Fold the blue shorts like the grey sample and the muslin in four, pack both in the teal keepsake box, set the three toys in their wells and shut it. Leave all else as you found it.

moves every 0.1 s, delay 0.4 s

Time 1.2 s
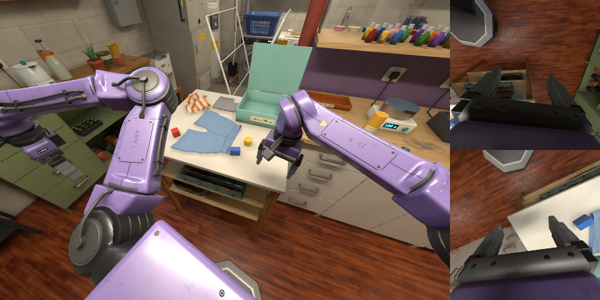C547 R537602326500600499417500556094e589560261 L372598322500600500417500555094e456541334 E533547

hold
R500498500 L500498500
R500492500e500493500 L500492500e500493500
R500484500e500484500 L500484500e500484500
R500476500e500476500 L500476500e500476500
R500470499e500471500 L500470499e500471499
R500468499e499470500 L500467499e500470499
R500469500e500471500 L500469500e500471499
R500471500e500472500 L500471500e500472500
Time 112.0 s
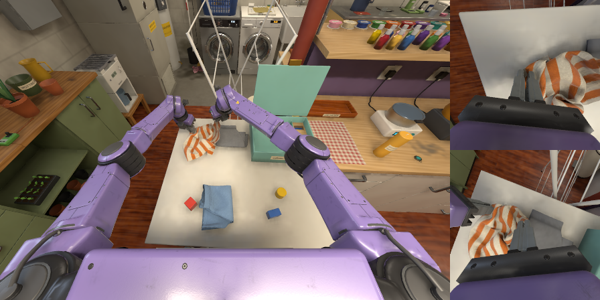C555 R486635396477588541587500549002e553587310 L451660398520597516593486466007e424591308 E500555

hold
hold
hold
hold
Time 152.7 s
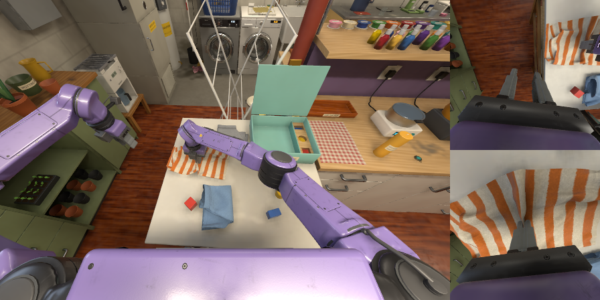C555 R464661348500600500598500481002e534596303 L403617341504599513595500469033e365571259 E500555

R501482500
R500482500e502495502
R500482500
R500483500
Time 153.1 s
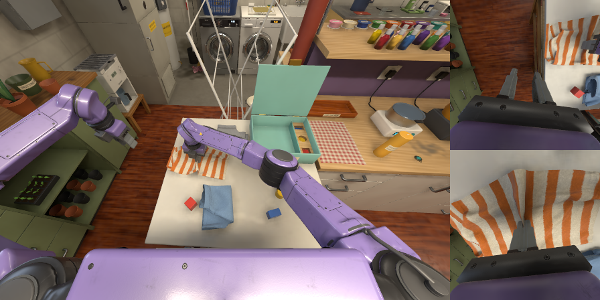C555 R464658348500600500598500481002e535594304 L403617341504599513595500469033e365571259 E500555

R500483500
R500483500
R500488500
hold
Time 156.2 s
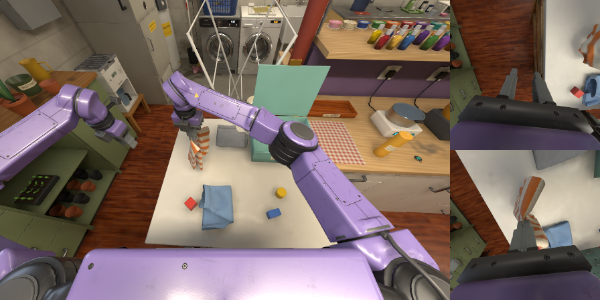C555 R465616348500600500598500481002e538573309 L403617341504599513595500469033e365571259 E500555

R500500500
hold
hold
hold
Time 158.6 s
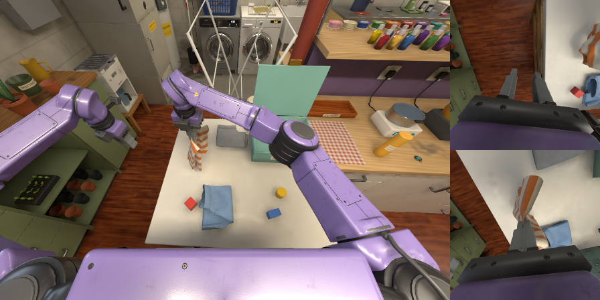C555 R465616348500600500598500481002e538573309 L403617341504599513595500469033e365571259 E500555

R521489521
R523490520500498500500
R525491520
R526492520500498500500
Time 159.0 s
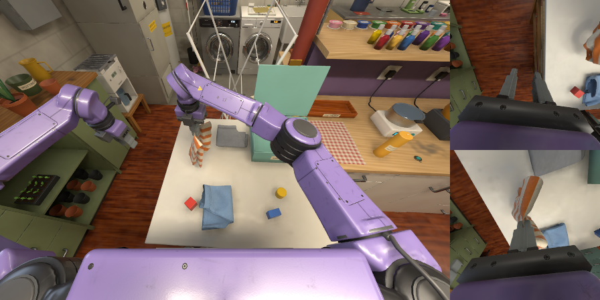C555 R469612354500600500598500482002e539570309 L403617341504599513595500469033e365571259 E500555

R527494520
R528496520500498500500
R531497520500498500500
R534497521500497500500
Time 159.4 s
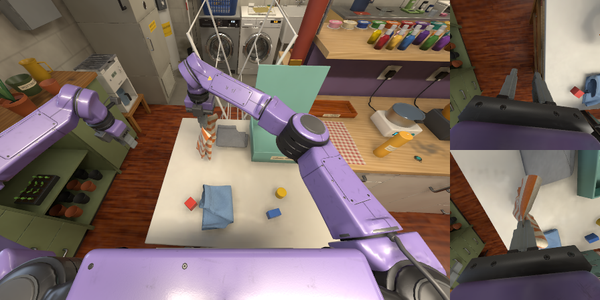C555 R476609360500600500599500484002e542568310 L403617341504599513595500469033e365571259 E500555

R538498521500496500500
R541498521500496500500
R544499520500496500500
R545499519500497499500
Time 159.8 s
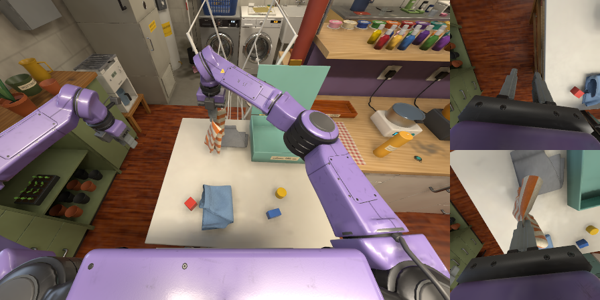C555 R486608367500600500599500486002e546566310 L403617341504599513595500469033e365571259 E500555

R544499515500497499500
R541499512500497499500e524503499
R538500507500497500500
R535501504
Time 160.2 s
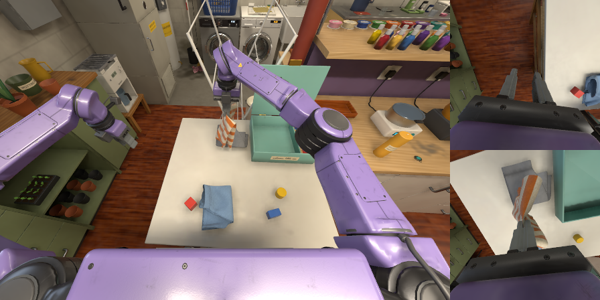C555 R502607375500600500600500491002e555565311 L403617341504599513595500469033e365571259 E500555

R533502502
R532502501
R531504500
R530505499
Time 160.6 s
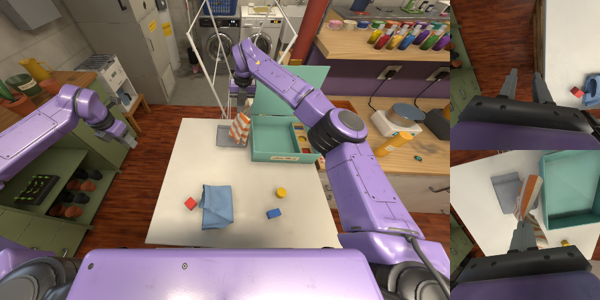C555 R514607378500600500600500494002e562566311 L403617341504599513595500469033e365571259 E500555

R529506499
R527506498
R525507498500500502500
R524508499500500503500
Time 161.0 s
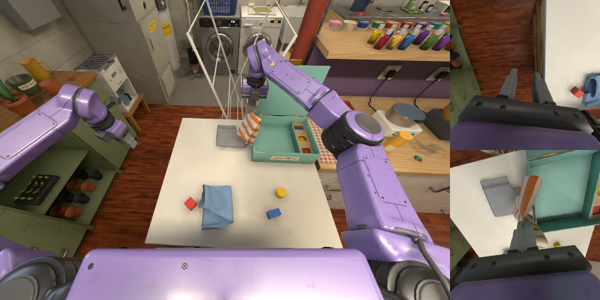C555 R526609378500600500600500494002e573567310 L403617341504599513595500469033e365571259 E500555

R522510499500500504500
R521511499500500505500
R520514498500500505500
R519514499500500505500
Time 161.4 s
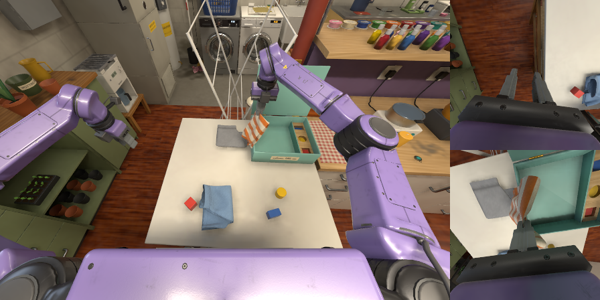C555 R535611378498600500600502494002e581569308 L403617341504599513595500469033e365571259 E500555

R519515499501500505500
R519516499501500505500
R520518498500500505500
R520518498500500505500
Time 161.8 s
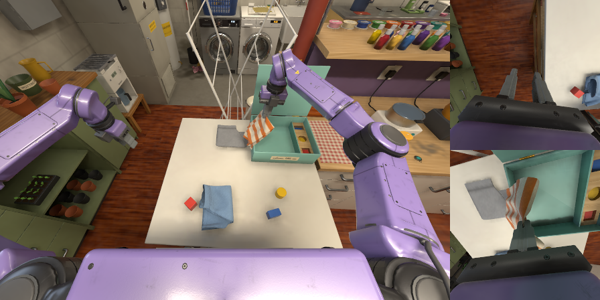C555 R542616378493600500600507494002e587573305 L403617341504599513595500469033e365571259 E500555

R520520499500500505500
R518519499500500505500
R513514499
hold
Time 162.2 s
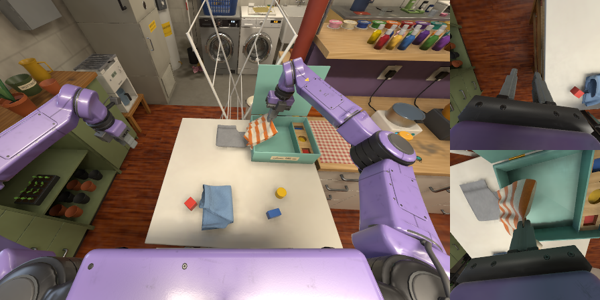C555 R549621377487599500599513494002e593577302 L403617341504599513595500469033e365571259 E500555

R502502500501500500500
R500500500
hold
hold
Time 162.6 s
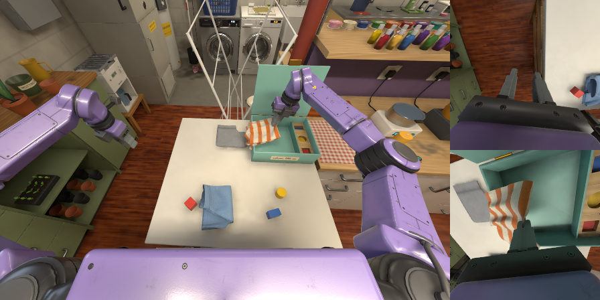C555 R554627377482598500598518494002e596580300 L403617341504599513595501469033e365571259 E500555

R506507499500500502500
R511515499500500503500
R515521499500500505500
R517522499500500505500
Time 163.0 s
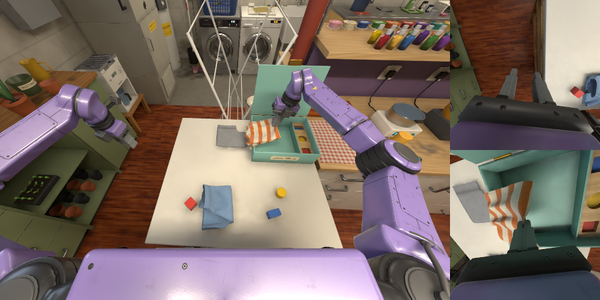C555 R554627377483598501598517494002e597580300 L403617341504599513595500469033e365571259 E500555

R516522499500500505500
R516521499501500505500
R515521499501500505500
R515522499501500504500
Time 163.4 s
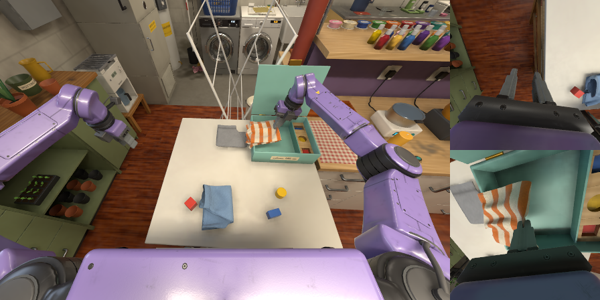C555 R558633377478598501597522494002e599584297 L403617341504599513595500469033e365571259 E500555

R514522499500500504500e502514495
R514522499500500504500
R513521499500500504500
R513519499500500503500
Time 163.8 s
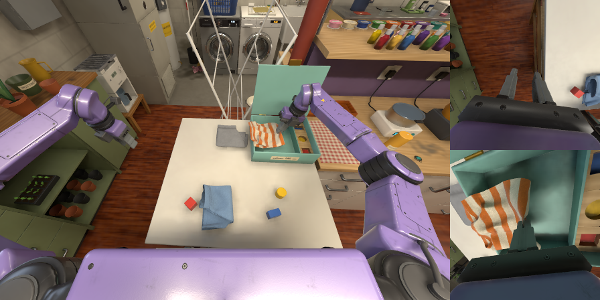C555 R563640376473596502596527495002e602587295 L403617341504599513595500469033e365571259 E500555

R512516499500500502500
R512515499
R512514499
R511513499
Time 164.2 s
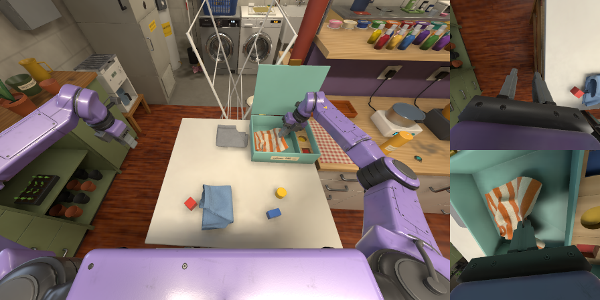C555 R568647376469595502595531494002e602591293 L403617341504599513595500469033e365571259 E500555

R510512500
R509512500
R509510499
R509509499
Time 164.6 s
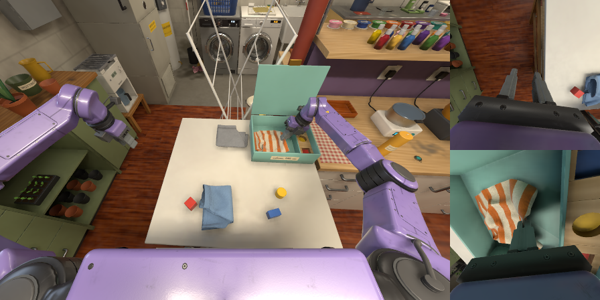C555 R572652376468595502594532494002e602593292 L403617341504599513595500469033e365571259 E500555

hold
hold
hold
hold
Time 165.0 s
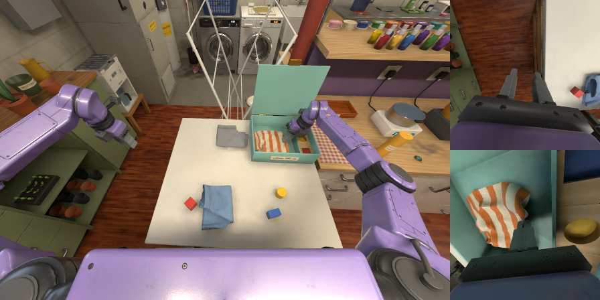C555 R575656376468595502594532494002e602594292 L403617341504599513595500469033e365571259 E500555

R500500500500500500510
R500500500500500500507
hold
hold
R500499500500500500497
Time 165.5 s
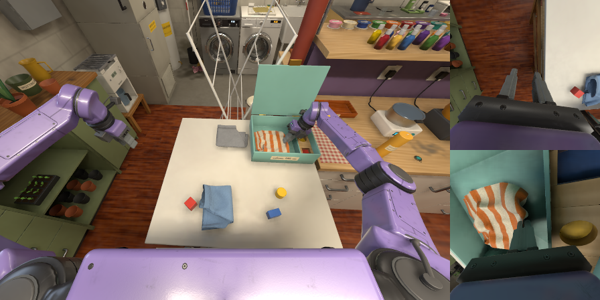C555 R576657376468595502594532494005e602594292 L403617341504599513595500469033e365571259 E500555

hold
R500499500500500500506
hold
hold
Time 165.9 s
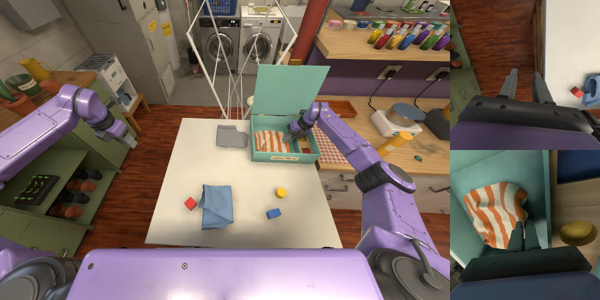C555 R576657376468595502594532494003e602594292 L403617341504599513595500469033e365571259 E500555

hold
R500500500500500500508
hold
hold
hold
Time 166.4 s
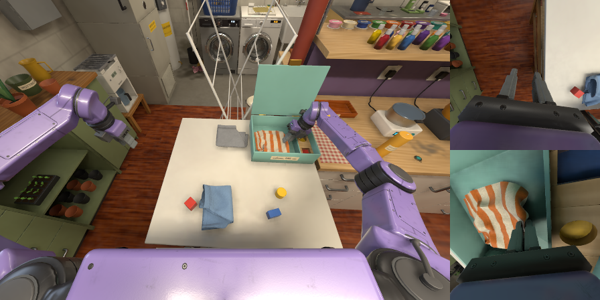C555 R576657376468595502594532494008e602594292 L403617341504599513595501469033e365571259 E500555

R502498500
R504497500
R506494499500500500505
R507491499
R505486499500500499500
R502480499500500495500
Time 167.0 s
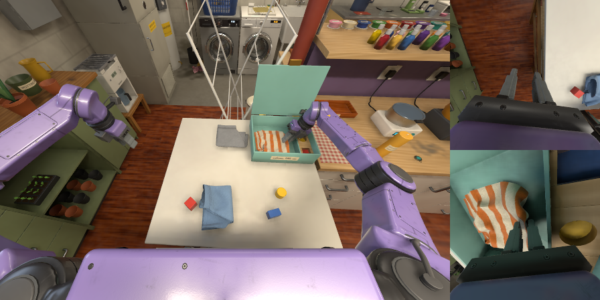C555 R577656376468595502594532494016e602594292 L403617341504599513595500469033e365571259 E500555

R498473498500500492500
R493466496500500490500
R490464495499500490503
R488464494499500489500
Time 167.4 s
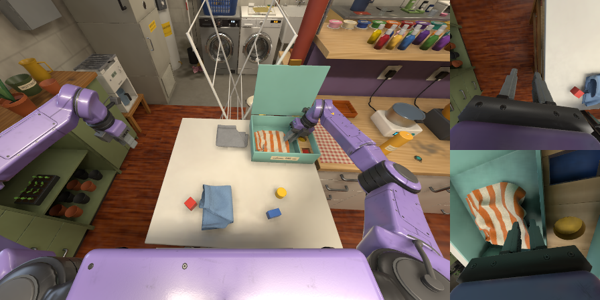C555 R578653375468595502595532494021e603593291 L403617341504599513595501469033e365571259 E500555

R485465493499500489503
R481466491499500489500
R477466489499500489504
R474466487499500488500
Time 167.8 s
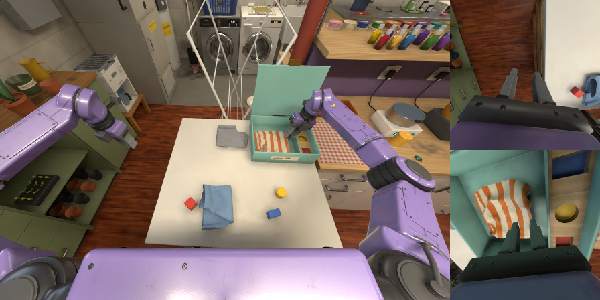C555 R576640374481598501598519494024e606586292 L403617341504599513595500469033e365571259 E500555

R477472488499500490500e493487508
R485483492
hold
hold
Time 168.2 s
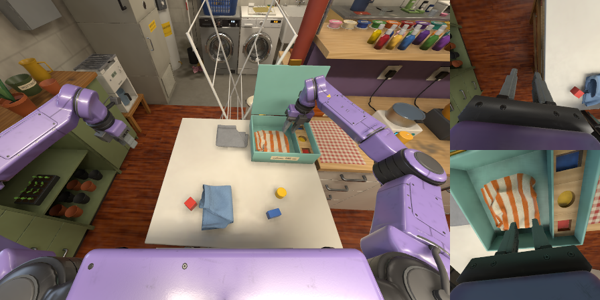C555 R568628371495600501600505494030e605579294 L403617341504599513595501469033e365571259 E500555

hold
hold
R490500488500493500503
R479500476500485500505
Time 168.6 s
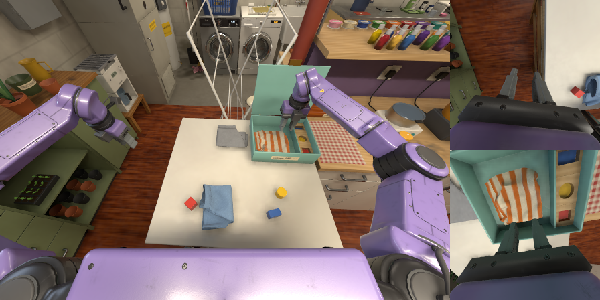C555 R565624369500600500600500494030e604577295 L403617341504599513595500469033e365571259 E500555

R472501466500480500500
R470501464500479500503
R470501464500478500500
R470501465499478500503
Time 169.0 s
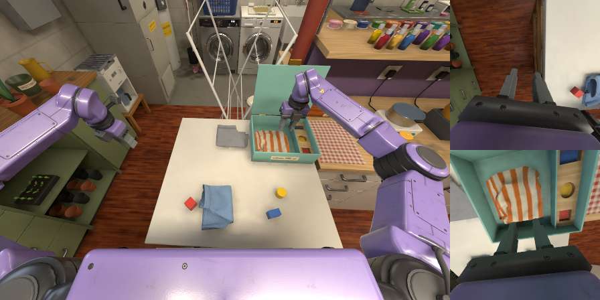C555 R562624365500600500600500501035e605577294 L403617341504599513595500469033e365571259 E500555

R470502465499478500500
R471502466499479500503
R472502466500479500500
R472502467500479500503
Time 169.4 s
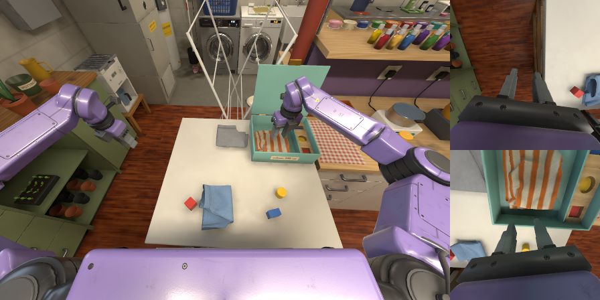C555 R553624355500600501597500523042e607578292 L403617341504599513595500469033e365571259 E500555

R472503467500478500500e497505502
R472503468499478500500
R472503468499478500500
R473504469499479500505
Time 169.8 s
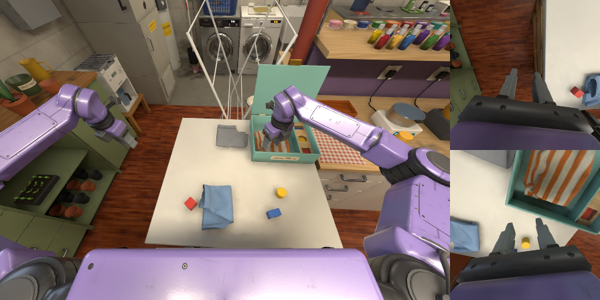C555 R542625342500600500587499550047e608577291 L403617341504599513595500469033e365571259 E500555

R473504469500480501500
R474505470500481501503
R474508470500481501500
R474510471499482500500
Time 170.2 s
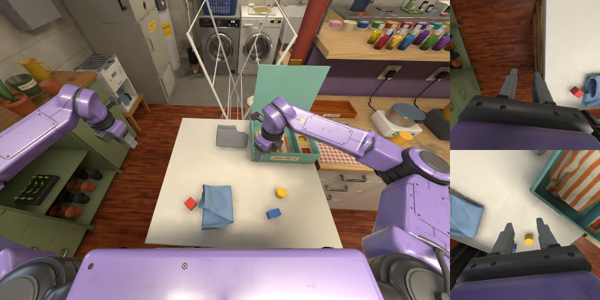C555 R532627331501600500571500571052e606579293 L403617341504599513595500469033e365571259 E500555

R474513472499482500500
R475514472500483500505
R475516472500482500500
R476517472500482500500
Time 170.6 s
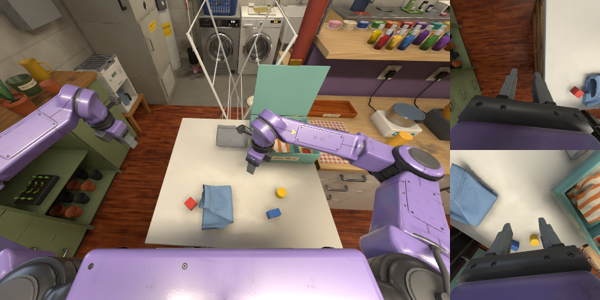C555 R524629322500600500555500584055e604580294 L403617341504599513595501469033e365571259 E500555

R476519473500482500500
R476521474500483500505e481515509
R476522473499483500500
R476523474500482501500
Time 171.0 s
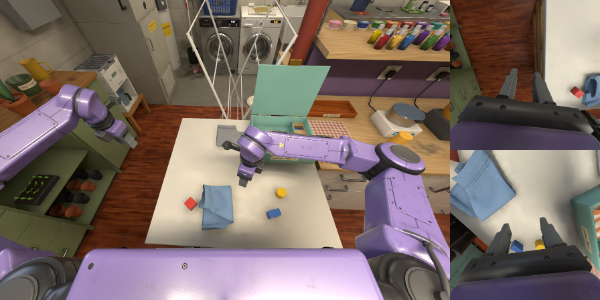C555 R515634312500600500536500593060e599582298 L403617341504599513595501469033e365571259 E500555

R477524475500482501500
R478523477500483501500
R485516483500488500500
R492508491500494500503
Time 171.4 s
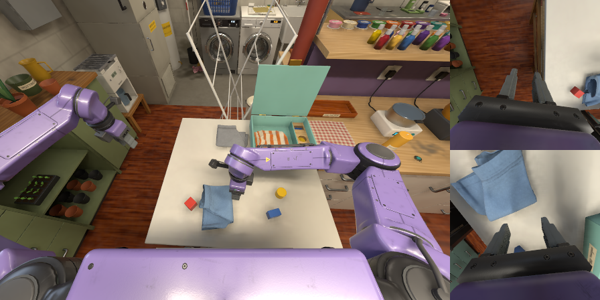C555 R506642302501600500513500599065e590587302 L403617341504599513595501469033e365571259 E500555

hold
hold
hold
hold
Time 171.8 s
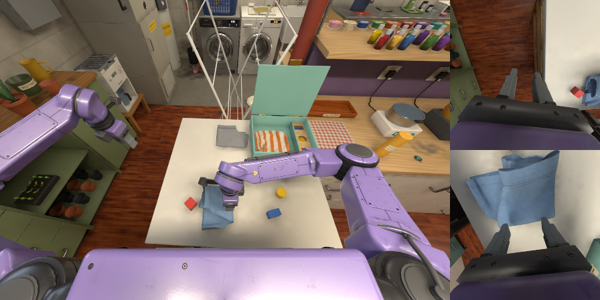C555 R500648296501600500498500600065e584590304 L403617341504599513595501469033e365571259 E500555

hold
R501508500
R501517501
R501523501
R501522500
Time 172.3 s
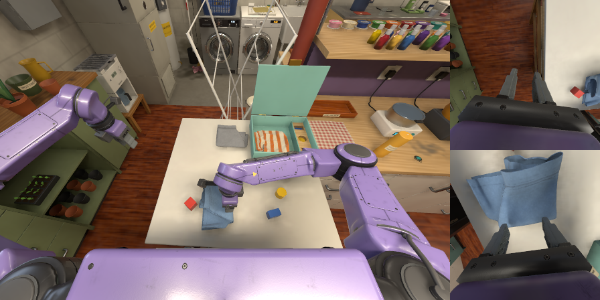C555 R500648296500600500497500600068e583590304 L403617341504599513595501469033e365571259 E500555

R501519500
R500515500500500500497
R500513500500500500490
R500510500500500500490
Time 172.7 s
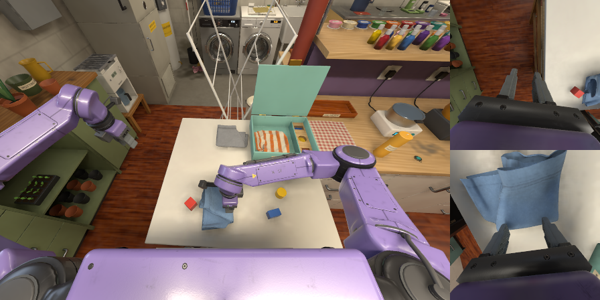C555 R500654296500600500497500600068e583593303 L403617341504599513595500469033e365571259 E500555

R501509500500500500510
R500508500
R500508500
hold
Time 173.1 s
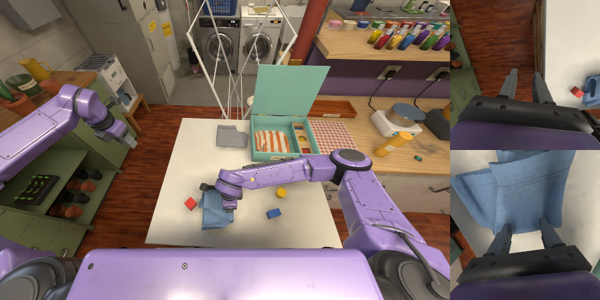C555 R500659296500600500497500600058e583595303 L403617341504599513595500469033e365571259 E500555

hold
hold
R501506500500500500492
hold
